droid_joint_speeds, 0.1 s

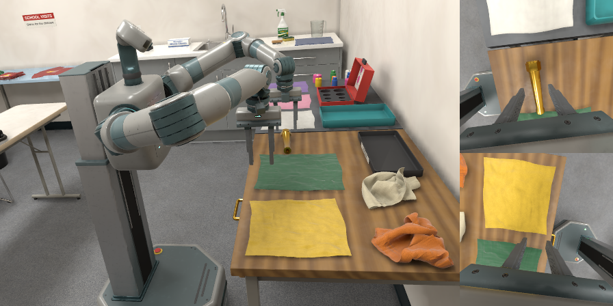R joints 117 46 -101 117 -69 89 -21, 511 -217 978, 0 0 -100, -100 0 0, 50. L joints 114 44 -113 107 105 -80 -30, 582 253 900, 0 0 -100, 100 4 0, 63. Torso joints 574. Base. Camera 604 -1266 1497, -16 89 -42, 99 14 -9

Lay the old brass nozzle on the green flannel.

[0.01, 0.00, 0.00, -0.01, 0.01, 0.01, 0.00, 0.61, -0.15, 0.00, -0.09, 0.03, -0.15, 0.16, 0.02, 0.54, -0.004, 0.000, 0.000, 0.00]
